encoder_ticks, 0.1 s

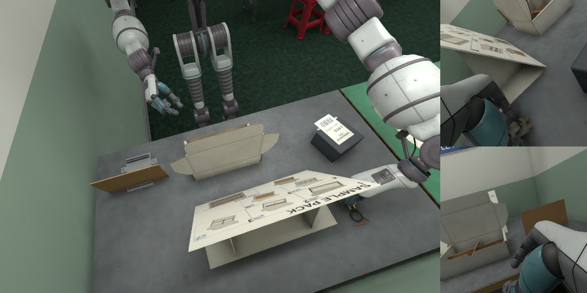R joints -46 15 5 136 29 -16 39, 297 -205 874, 49 60 -63, 85 -49 18, 15, tips 22 34 154, 23 82 155, 9 55 92. L joints 64 25 -49 36 91 -74 -103, 831 272 831, 18 -1 -98, 8 100 0, 23, tips 21 -28 153, 22 -89 155, 9 -54 92. Torso joints 566. Base. Camera 888 -137 1489, -50 8 -86, 28 96 -8
1524,2221,2109,3590,2373,1867,2487,15,22,34,154,23,82,155,9,55,92,2778,2332,1492,2462,3086,1202,873,23,21,-28,153,22,-89,155,9,-54,92,566,0,0,2048

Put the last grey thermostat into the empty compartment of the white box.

1524,2221,2109,3590,2373,1867,2487,15,22,34,154,23,82,155,9,55,92,2778,2332,1492,2463,3086,1202,874,10,21,-38,153,23,-79,155,9,-54,92,566,0,0,2048
